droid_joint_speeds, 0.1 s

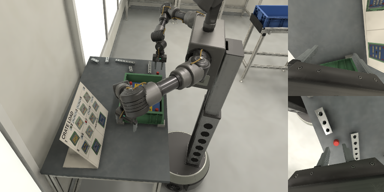R joints 84 45 -124 129 -61 -26 -114, 339 -300 67, 0 0 -100, 98 21 0, 40. L joints 95 59 -124 121 -63 -13 -139, 390 390 112, 0 0 -100, 96 -30 0, 110. Torso joints 870. Base. Camera 130 1138 1096, 16 -71 -68, -96 -26 5

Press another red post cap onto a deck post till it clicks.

[-0.14, 0.01, 0.03, -0.12, 0.06, -0.06, -0.14, 0.64, -0.01, -0.01, 0.00, 0.00, 0.00, -0.01, 0.01, 0.00, 0.003, 0.000, 0.000, 0.00]
